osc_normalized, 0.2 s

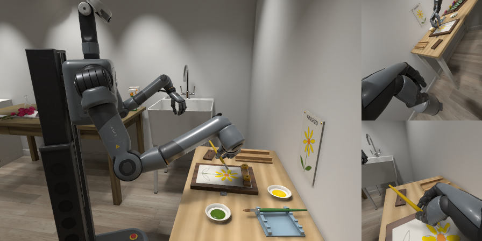R 544 -200 81, -27 56 -78, 90 43 1, 6, tips 17 36 124, 25 60 124, 6 58 125, -14 43 57. L 491 362 140, 0 -1 -100, -64 77 -1, 14, tips 16 -31 124, 25 -62 125, 6 -62 125, -14 -62 121. Base. Camera 176 -990 487, 23 93 -28, 97 -24 -2

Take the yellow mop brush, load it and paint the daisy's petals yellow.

[0.017, -0.007, 0.000, 0.000, 0.000, 0.000, 1.00, 0.000, 0.000, 0.000, 0.000, 0.000, 0.000, 0.000, 0.000, 0.000, 0.000, 0.000, 0.000, 0.000, 0.000, 0.000, 0.000, 0.000, 0.000, 0.71, 0.000, 0.000, 0.000, 0.000, 0.000, 0.000, 0.000, 0.000, 0.000, 0.000, 0.000, 0.000, 0.000, 0.000, 0.000]
